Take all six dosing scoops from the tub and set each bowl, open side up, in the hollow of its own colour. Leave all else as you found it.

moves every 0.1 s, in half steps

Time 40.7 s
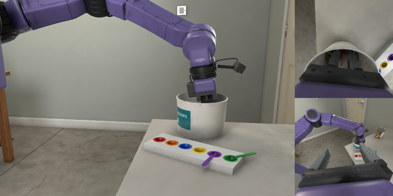C514 R468483380547538580587498451094e406469261 L542564422519598496476500403027e465478464

hold
hold
hold
L500500500500500500497
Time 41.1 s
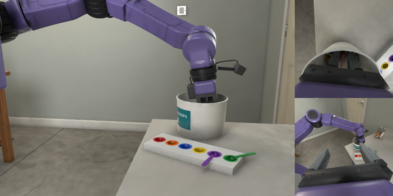C514 R468483380547538580587498451094e406469261 L542565422519598496476500403027e465478464

L500500500500500500496
L500500500500500500497
hold
L500498500500500500497
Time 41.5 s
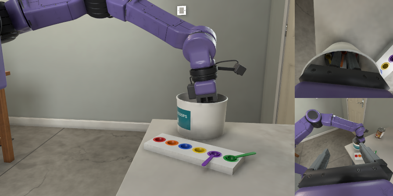C514 R468483380547538580587498451094e406469261 L542565422519598496476500403018e465479464

hold
L500500500500500500497
L500500500
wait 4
L500486500
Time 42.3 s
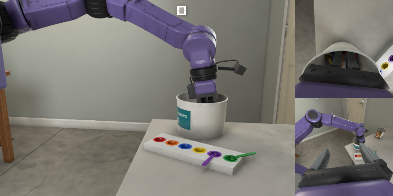C514 R468483380547538580587498451094e406469261 L542564422518598496476500403017e465478464

L500468500
L500436500
L496410499500498500500
L486388488498484502500
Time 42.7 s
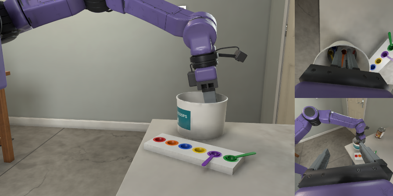C514 R468483380547538580587498451094e406469261 L542554422519598496477500403017e464474465

L467382473497466507500e476428490
L440392447494434513500
L414416425495408517500
L395462408495386519500
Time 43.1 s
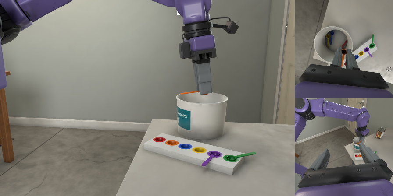C514 R468483380547538580587498451094e406469261 L534538415515599497506496400017e459462462

L388510403497378519500
L396552412499388516500
L415574427502406514500
L443574453502438510500e511512458
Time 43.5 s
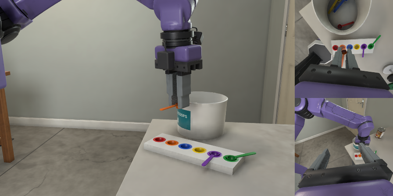C514 R468483380547538580587498451094e406469261 L516544399505600503569499427017e459459454

L467560473501464506500e511514470
L486536490e506510487
hold
hold
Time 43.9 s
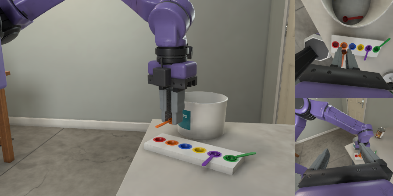C514 R468483380547538580587498451094e406469261 L513551397502600503576500435017e460461451

hold
hold
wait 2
L500522498
L500544498
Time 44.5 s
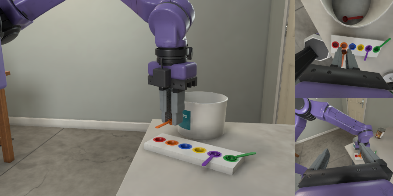C514 R468483380547538580587498451094e406469261 L513552397502600503576500435017e460461451

L499558496
L502554498
L500542498
L498530500
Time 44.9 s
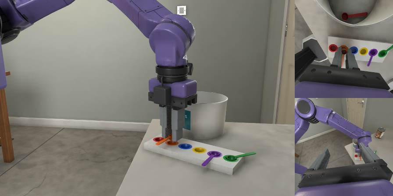C514 R468483380547538580587498450094e406469261 L513561396502600503576501435017e462466449

L498520500
L500512500
hold
L500504500500500500506
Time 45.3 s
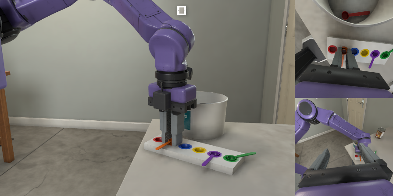C514 R468483380547538580587498451094e406469261 L513563396502600503576500435017e463467449

hold
hold
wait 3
L500484500500498500500
L503468504500494500497
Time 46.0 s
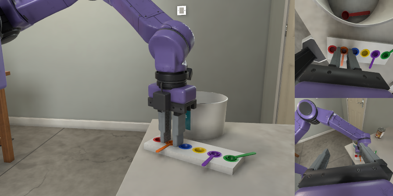C514 R468483380547538580587498451094e406469261 L513563396502600503576500435023e463467449

L508440509500480498500
L513418518498462498497
L522402531498438498500
L527402542496418501497
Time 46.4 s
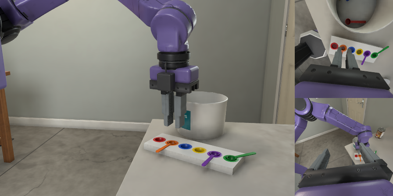C514 R468483380547538580587498451094e406469261 L515551399503600503586499450017e460461452

L533420551496400501500
L538444554496388501497e486476513
L540470558498384500500
L540486556498384500497
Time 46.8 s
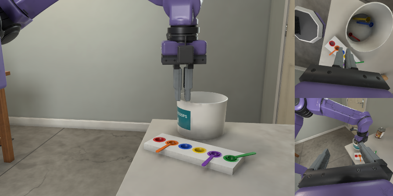C514 R468483380547538580587498451094e406469261 L521540408501600501600499508011e457457455

L535496551498394500500
L530500546498408500497
L522500535498430500500
L514500524498452500500
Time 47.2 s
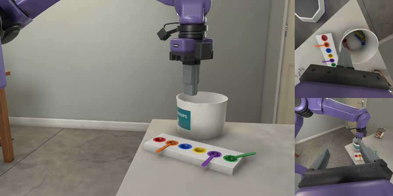C514 R468483380547538580587498451094e406469261 L526540415501600500580500559000e458457456

L508500513500474500500
hold
hold
hold
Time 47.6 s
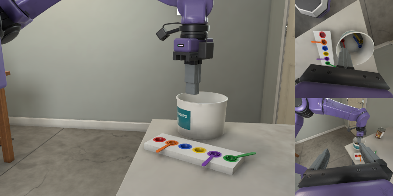C514 R468483380547538580587498450094e406469261 L527540417500600500573500568000e458458456

L500500500500500500500
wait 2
L500514500
L500532500
L500558500
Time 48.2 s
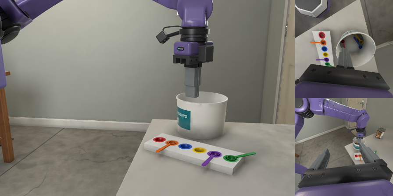C514 R468483380547538580587498451094e406469261 L527541417500600500573500568000e458459456

L500576498
L500584498
L500582498500498500500
L500568500
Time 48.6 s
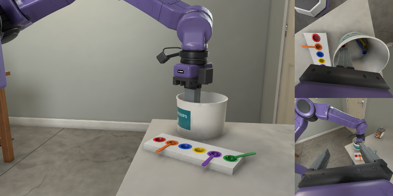C514 R468483380547538580587498450094e406469261 L527556417500600500573500569000e462464456

L500554500
L500538500
L500526500
L498516500
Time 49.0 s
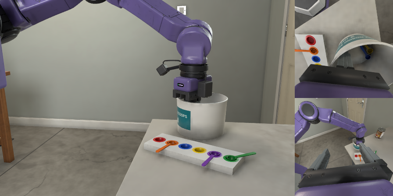C514 R468483380547538580587498450094e406469261 L527563417500600500572500569000e463469455

L500510500
L503506504
L505504507
L509502515
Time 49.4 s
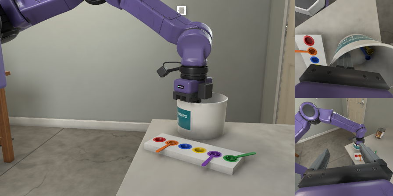C514 R468483380547538580587498451094e406469261 L528563417500600500572500569000e464469455

L511502518
L514502520
L511500516
L508494511
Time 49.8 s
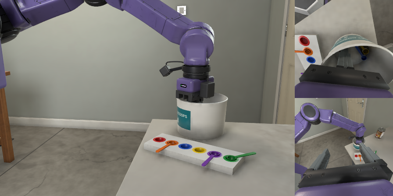C514 R468483380547538580587498451094e406469261 L529563420500600500572500569000e464470456

L503488506
L500486500498492502500
L497488496495484505527
L497492496493478507500
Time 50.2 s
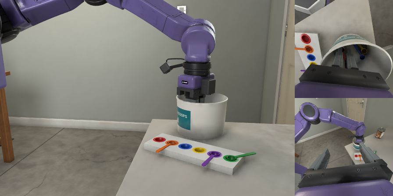C514 R468483380547538580587498451094e406469261 L530561420499600498569502573026e464470457

L499496496493478507500
L500498498497484505500
L500498498498490502500
hold
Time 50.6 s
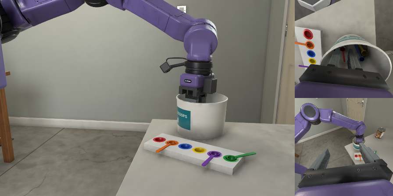C514 R468483380547538580587498451094e406469261 L530561420496600496562506578027e464471457

hold
hold
L500500500
hold
